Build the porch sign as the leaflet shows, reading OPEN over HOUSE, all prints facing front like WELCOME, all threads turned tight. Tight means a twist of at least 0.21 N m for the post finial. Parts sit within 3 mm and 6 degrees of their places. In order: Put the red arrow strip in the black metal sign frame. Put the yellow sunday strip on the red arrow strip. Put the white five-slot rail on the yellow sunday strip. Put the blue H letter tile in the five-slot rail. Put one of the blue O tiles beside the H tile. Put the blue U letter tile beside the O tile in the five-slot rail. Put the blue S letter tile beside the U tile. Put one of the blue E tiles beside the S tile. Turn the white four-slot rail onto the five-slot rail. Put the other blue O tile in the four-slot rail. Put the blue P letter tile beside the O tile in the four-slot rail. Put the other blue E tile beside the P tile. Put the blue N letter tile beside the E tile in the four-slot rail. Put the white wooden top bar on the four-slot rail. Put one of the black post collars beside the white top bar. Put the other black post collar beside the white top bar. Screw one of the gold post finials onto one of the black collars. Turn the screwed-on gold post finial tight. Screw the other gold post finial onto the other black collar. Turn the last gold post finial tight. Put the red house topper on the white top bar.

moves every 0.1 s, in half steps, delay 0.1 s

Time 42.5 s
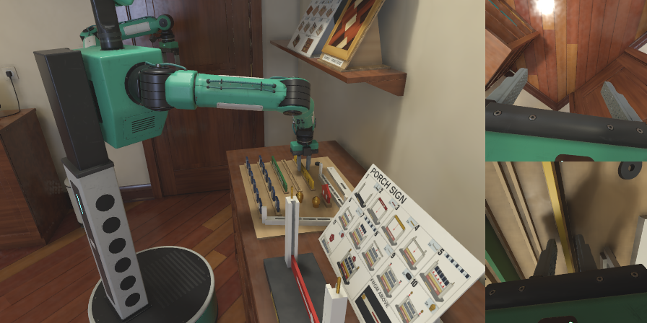C527 R555671564500600500599500511028e529567488 L401573673500600499433501574110e309533671

hold
hold
R499498499500500500472
hold
hold
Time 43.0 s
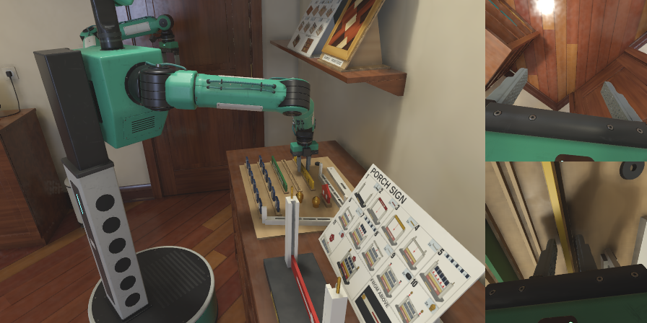C527 R555671564500600500599500511027e529567488 L401573673500600499433501574110e309533671

hold
hold
hold
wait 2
R499482499e502488504
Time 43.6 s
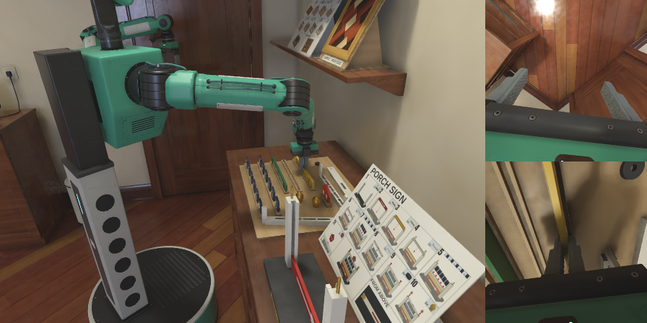C527 R555671564500600500599500511007e529567489 L401573673500600499433501574110e309533671

R498466496
R495462485
R489466468
R482464444
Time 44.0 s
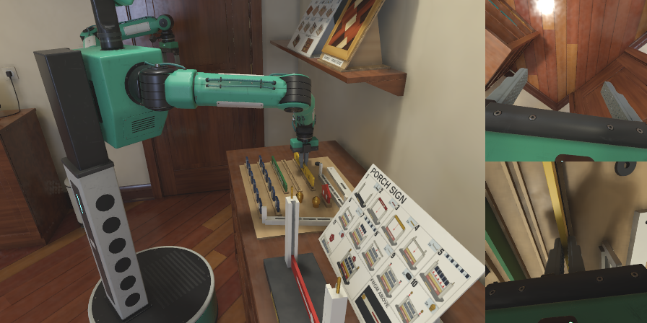C527 R554666562500600500599500511007e530564486 L401574673500600499433501574110e309533671

R475458424
R472454407
R472448402
R472446399
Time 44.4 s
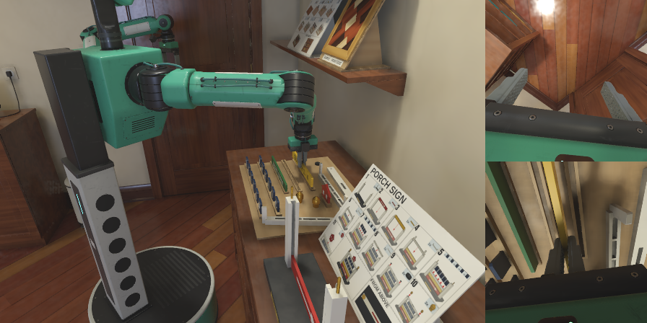C527 R550657546501600500599499511007e528558469 L401573672500600499433501574110e309533671

R473444400e463476396 Le504498501
R473442400e456480395
R475440402
R478440402
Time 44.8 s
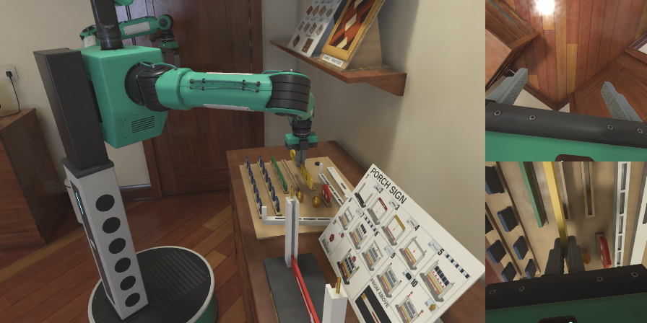C527 R544645525501600500599499511007e520554445 L401573673500600499433501574110e309532671

R479438403
R481436404
R481434404
R483434404
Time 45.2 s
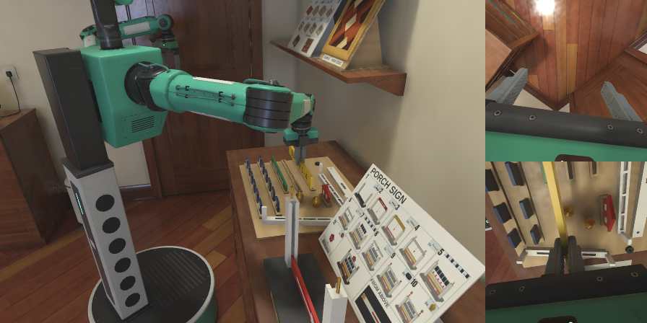C527 R540632504501600500599499511007e506555424 L401573672500600499433501574110e309532671

R485432403e417530427
R485434403e418538436
R485436403
R485440400
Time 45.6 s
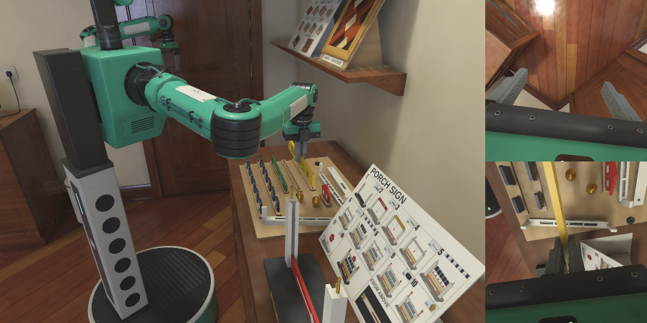C527 R537619484500600500599499511007e488561407 L401573672500600499433501574110e309533671

R483442399
R480448396
R479452394e426508468
R477458390e419484467
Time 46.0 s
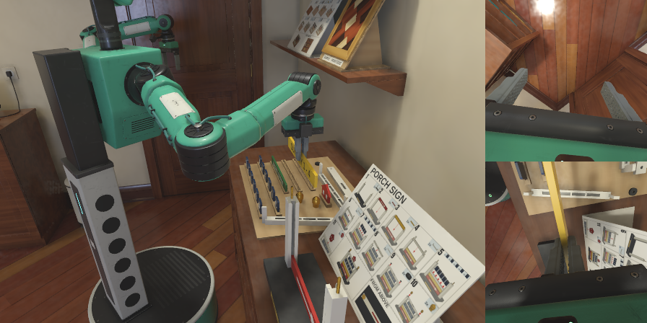C527 R533607463500600500599500511007e471568398 L401573672500600499433501574110e309533671

R477462390e416458467
R475468390e414448471
R470472389e415446477
R469474390e417454482
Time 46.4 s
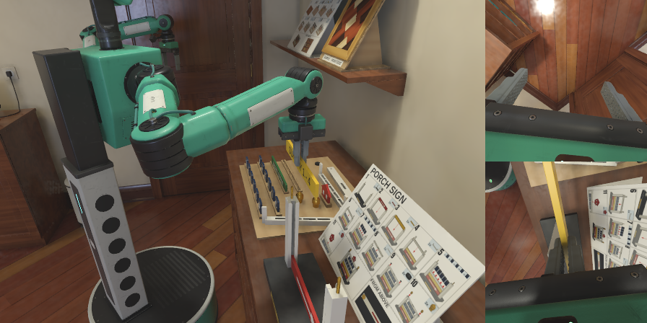C527 R528600440500600500599500511007e454562391 L401573672500600499433500574110e309532671

R467478389
R467482389
R465486389e435500496
R465490389e441504499
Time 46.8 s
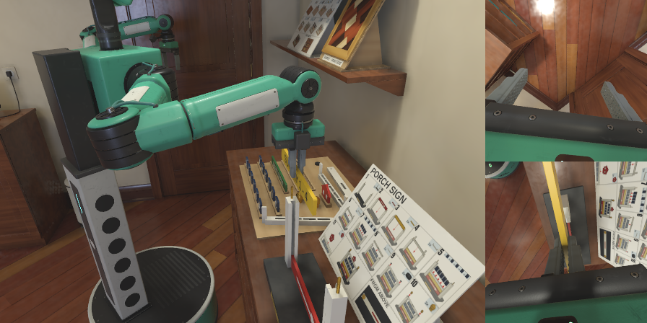C527 R522596416500600500599500511007e436555388 L401573672500600499433501574110e309532671

R463492391e446502501
R465496398e453500503
R466498408e460500501
R474502429
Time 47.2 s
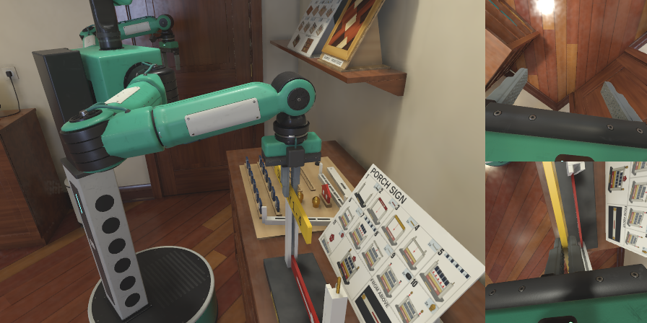C527 R515595394500600500599500511007e425556388 L401573672500600499433501574110e309532671

R482502452
R489502476
hold
R499498499
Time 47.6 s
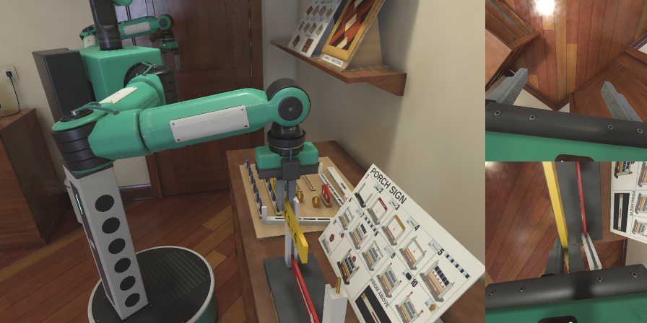C527 R512596385500600500599500511007e421556389 L401573672500600499433500574110e310532671

hold
R501498501
R514500502
R531504502
R544512503
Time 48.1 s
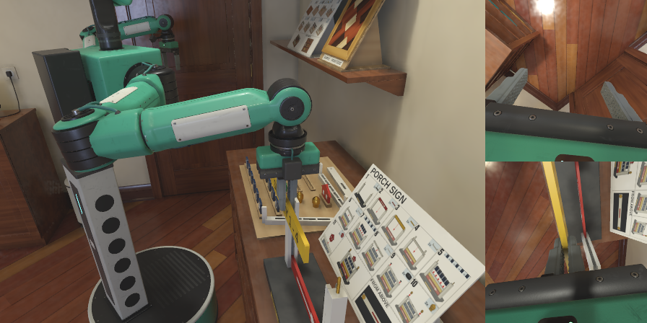C527 R513596386500600500599500511007e422555389 L401573672500600499433500574110e310532671

R550520506e545506496
R544530506e541516500
R533538503
R517542502
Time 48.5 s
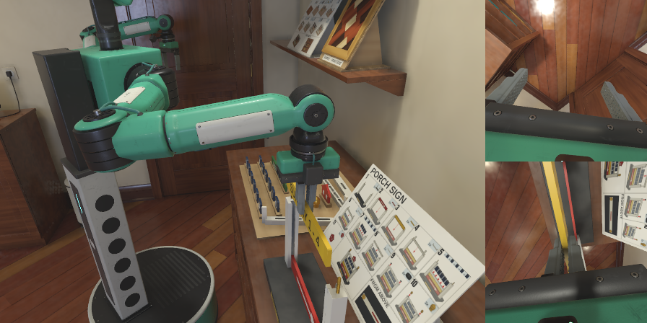C527 R523600387499600500599501511007e431556388 L401573672500600499433500574110e310533671

R506540500
R500532500
R497524500
R497520500
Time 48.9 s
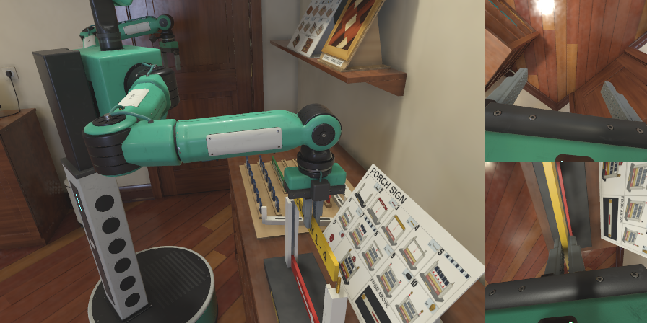C527 R526609387500600500599500511007e433558388 L401573672500600499433500574110e309533671

R497522500e497510500
R497532500e499518501
R497544500e499518501 Le500496500
R499560499e501516501
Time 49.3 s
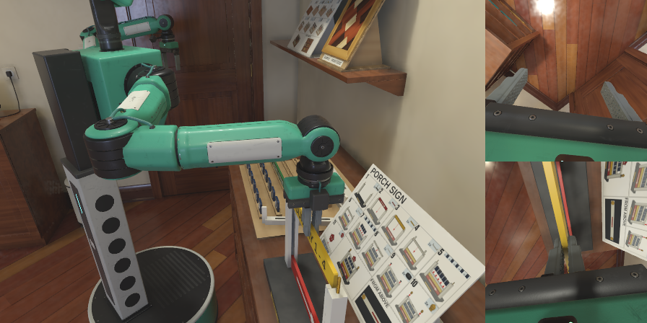C527 R526615387500600500599500511007e433561388 L401573672500600499433500574110e310532671

R499572499e501524501
R497570500e504518501
R497572500e504518501
R497572500e506522503
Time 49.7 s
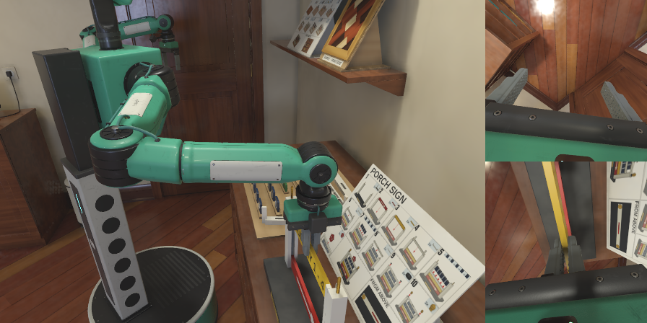C527 R526629387500600500599500511007e434564389 L401573672500600499433500574110e309532671

R499574499e507526504
R499572499e510524504
R497568500e510524504
R497552500
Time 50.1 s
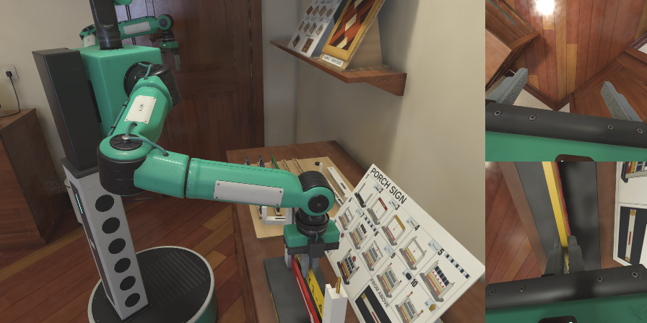C527 R526646387500600500599500511007e436569389 L401573672500600499433500574110e309532671

R499536499
R497524500
R497516500
R497508500
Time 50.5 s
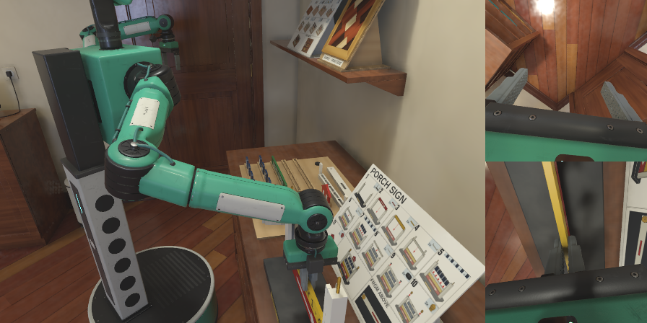C527 R526655387500600500599500511007e438572390 L401573672500600499433500574110e309532671

hold
hold
R499498499500500500515
hold
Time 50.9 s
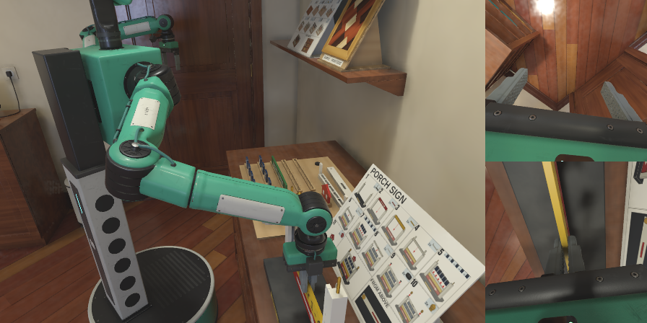C527 R526656387500600499599500511007e438572390 L401573672500600499433500574110e309532671

hold
hold
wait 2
R499482501
R499464501e491490497
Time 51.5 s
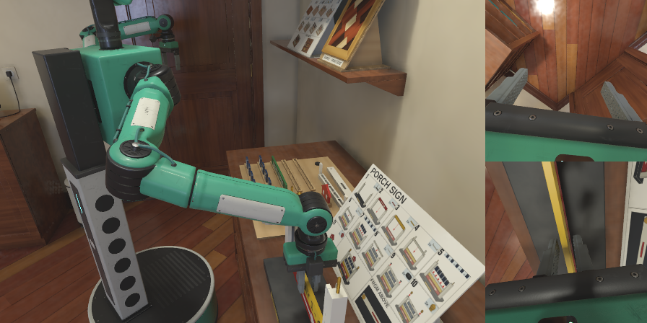C527 R526656387500600499599500511022e438572390 L401573672500600499433500574110e309532671

R502456507e494488497
R507456515e501490499
R521452533e514488500
R532446550500500500522e527488501
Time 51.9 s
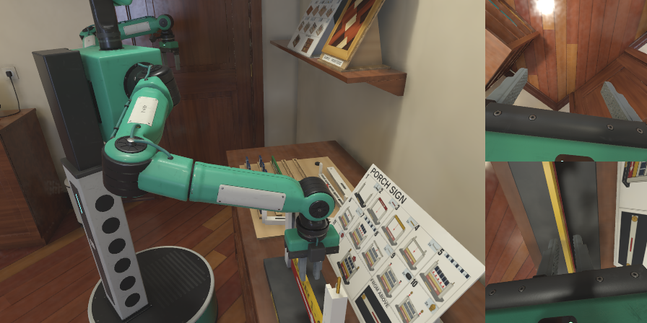C527 R527647389500600499599500511022e437570390 L401573672500600499433500574110e309532671

R540440568e537486502
R543438577e544486503
R543440582e552486506
R543444588e555490508
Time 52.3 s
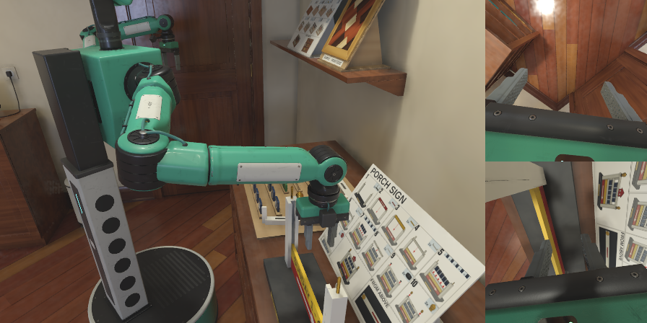C527 R536635404500600499599500511044e444567390 L401574672500600499433500574110e310532671

R542450592e558492511
R541456594e561494514
R538462597
R537468601
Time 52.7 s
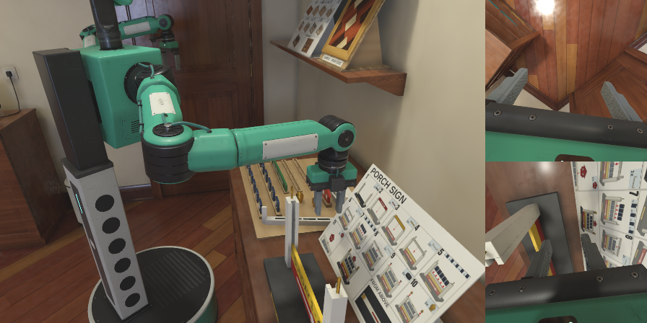C527 R545625424500600499599500511044e456565392 L401573672500600499433500574110e309532671

R532478605e573488525
R531486607e574492529
R528494607e572492532
R527502608
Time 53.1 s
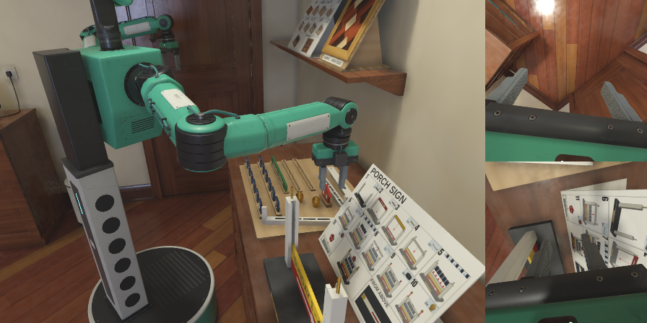C527 R553621446500600499599500511044e471563398 L401573672500600499433500574110e309533671

R525510607
R524518605
R524522605
R524528605
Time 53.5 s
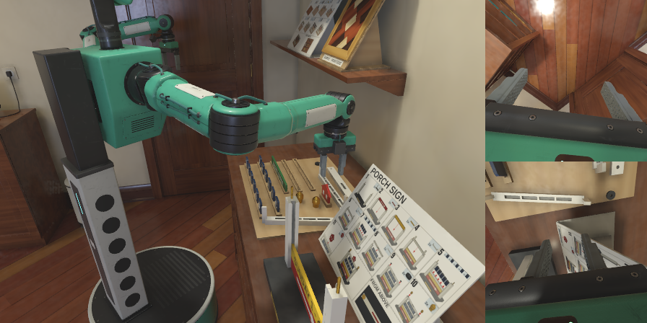C527 R559624469500600499599500511044e488559407 L401573672500600499433500574110e309532671

R525532604
R525534601
R525538598
R527542597501500499500
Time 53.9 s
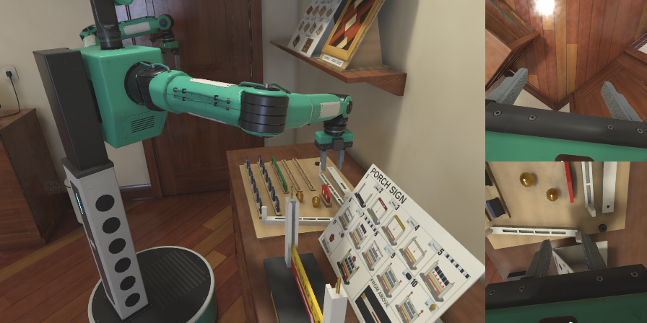C527 R564632491500600499599501511044e504556421 L401573672500600499433500574110e309532671

R528546595
R531550593e560500593 Le503498500
R531556587
R529564580
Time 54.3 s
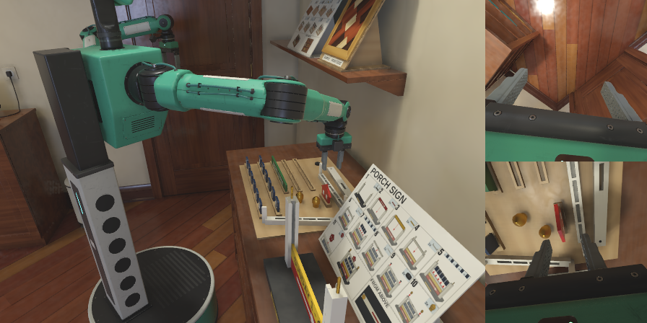C527 R571642511500600499599500511044e517556439 L401573672500600499433500574110e309532671

R523572563
R517574543
R509562520
R503544506
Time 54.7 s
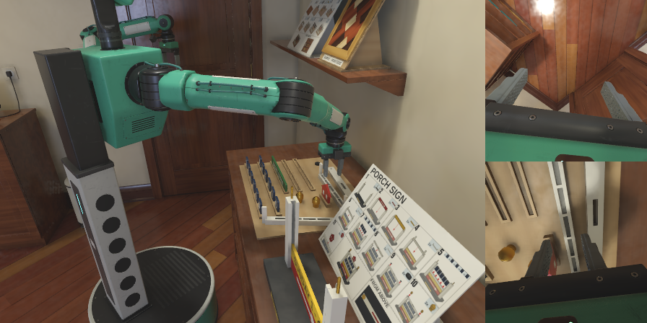C527 R575658523500600499599501511044e525561456 L401573673500600499433500574110e309532671

R499522499
hold
hold
hold
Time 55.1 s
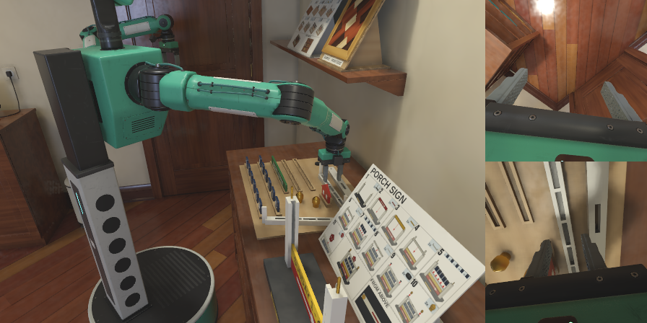C527 R576662524500600500599500511044e525563459 L401573672500600499433501574110e309532671

R500510500
R500524500
R499536499
R499540499e503516520
R499536499e503512520
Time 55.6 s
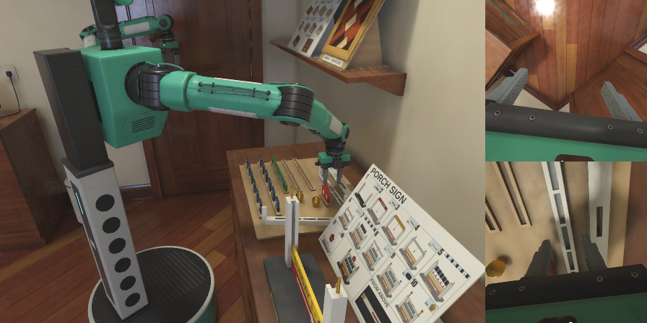C527 R576667524500600500599500511044e526566460 L401573672500600499433501574110e309532671

R499526499
R499518499
R497514500
hold
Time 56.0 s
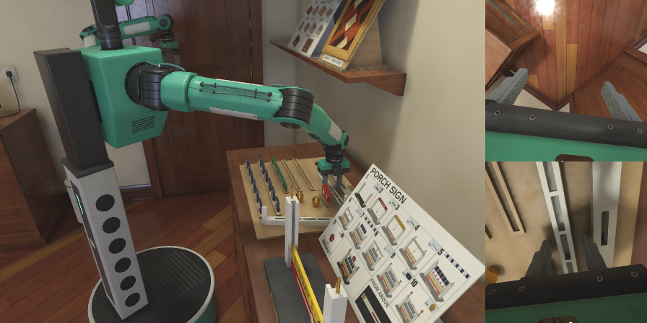C527 R576674524500600500599500511044e526568463 L401573672500600499433500574110e309532671

R499500499
hold
R499498499500500500460
R499498499500500500460
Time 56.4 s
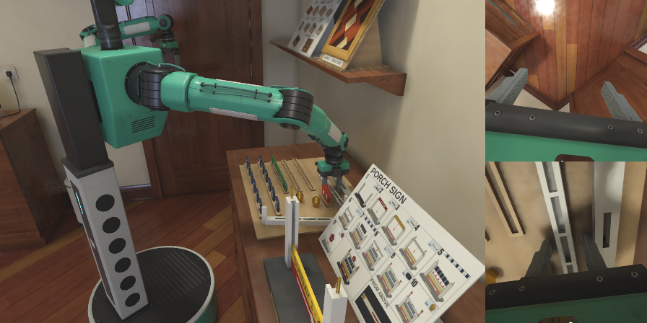C527 R576675524500600500599500511043e526569464 L401573672500600499433500574110e309532671

R499498499500500500466
hold
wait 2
R499480499
R497458497
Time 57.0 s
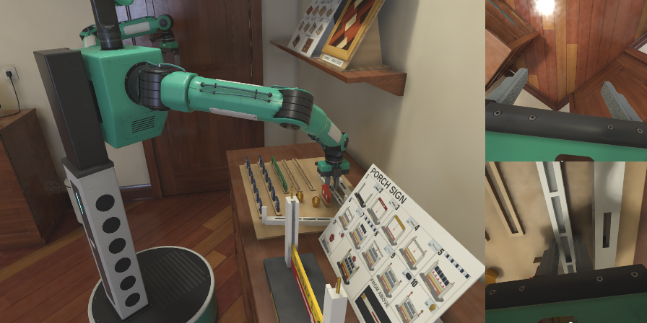C527 R576675524500600500599500511021e526569464 L401573672500600499433501574110e309532671

R494428494
R490410488
R481400476
R474398464
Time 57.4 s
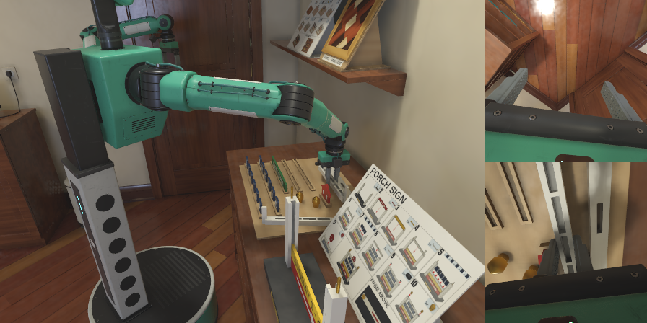C527 R575662522500600500599500511021e525563457 L401573672500600499433500574110e309532671

R465404450
R457414440
R450426431
R446432424
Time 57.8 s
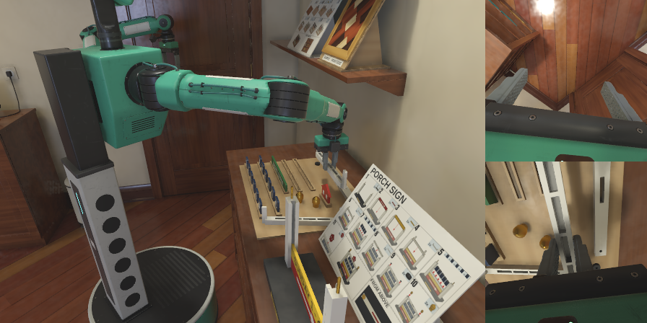C527 R568642513501600500599499511021e518556440 L401573672500600499433501574110e309532671

R443440418
R443446415
R444450414
R445450412
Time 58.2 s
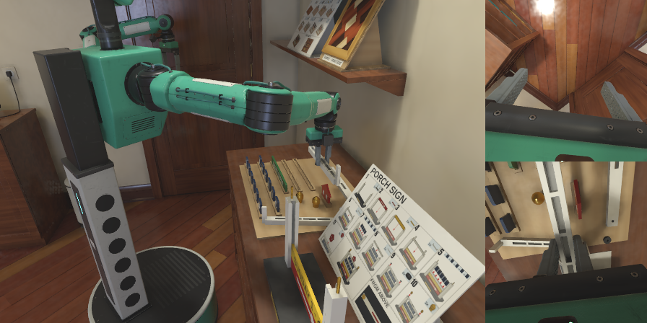C527 R557629496501600500599499511021e504556421 L401573672500600499433501574110e309532671

R448450409e416520431
R451450406e415526436
R454450406e415528444
R457450406e417524451
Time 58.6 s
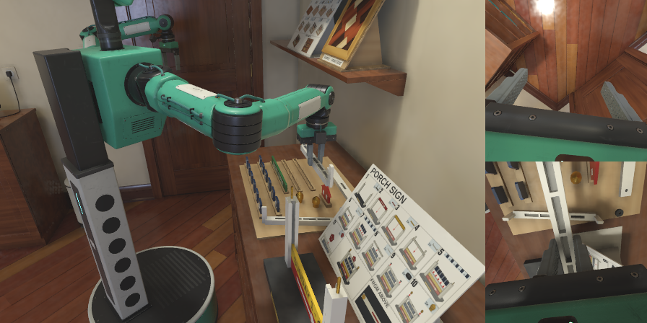C527 R547619477501600500599499511021e487560406 L401573672500600499433501574110e309532671

R458452405e415526458
R459456401 Le503502503
R462458401e421514470
R459464398e420490471
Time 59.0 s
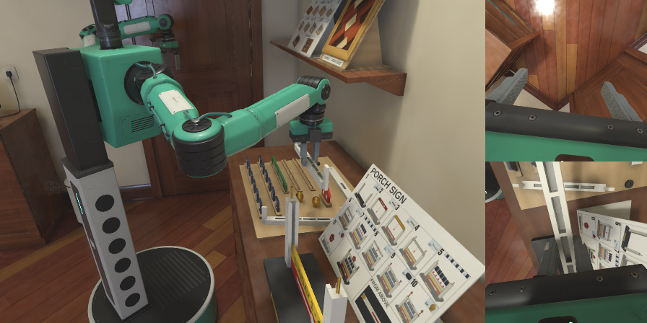C527 R538609457501600500599499511021e468566397 L401573672500600499433500574110e309532671

R461466396e414466471
R461470396e413464475
R461474396e416456481
R462478395e418462485
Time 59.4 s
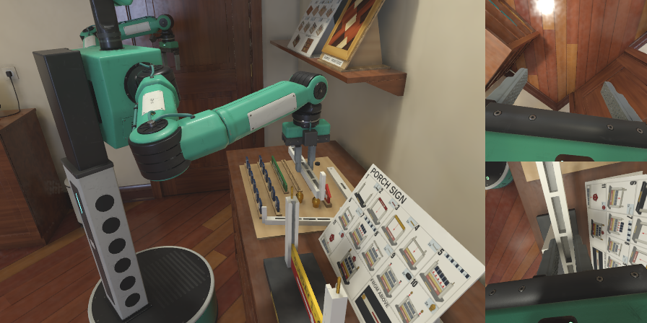C527 R530602436500600500599500511021e450562391 L401573672500600499433500574110e309533672

R460482394e428482492
R460484394e428500495
R459488395e433502497
R459494395e439498500
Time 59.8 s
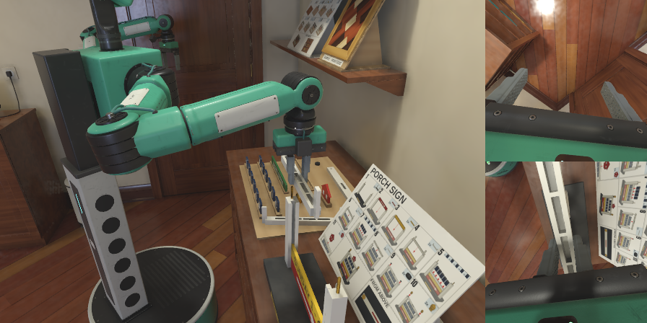C527 R522599413500600500599500511021e434558388 L401573672500600499433500574110e310533672

R461498402e446500501
R465500412e462500502
R471504431
R480504454
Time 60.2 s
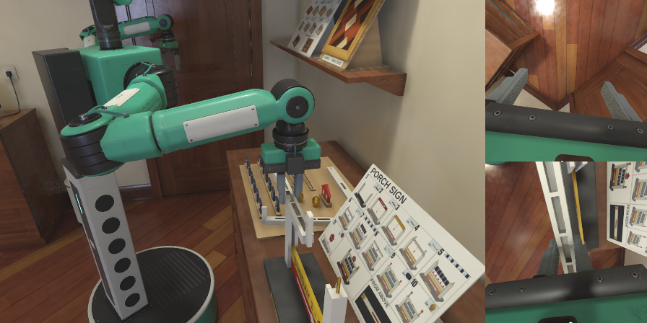C527 R514598393500600500599500511021e423558388 L401573672500600499433500574110e310533672

R488502478
R496500493
hold
hold
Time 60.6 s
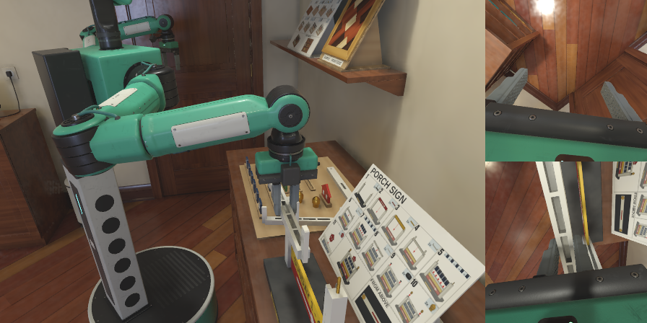C527 R512599386500600500599500511021e420558389 L401573672500600499433500574110e310532672

R514500502
R533502503
R545510504
R547518506e545510499
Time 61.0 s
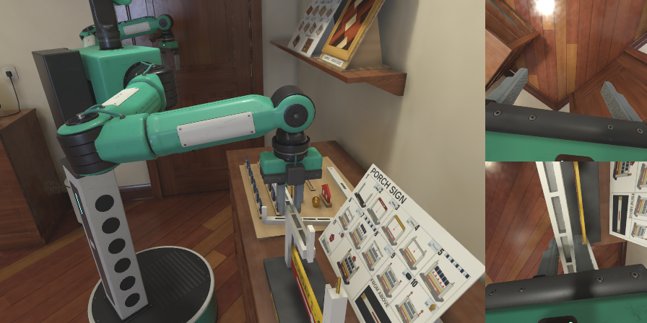C527 R515600387500600500599500511021e424557388 L401573672500600499433501574110e309532672

R543530505
R533538503
R518544501
R506540500
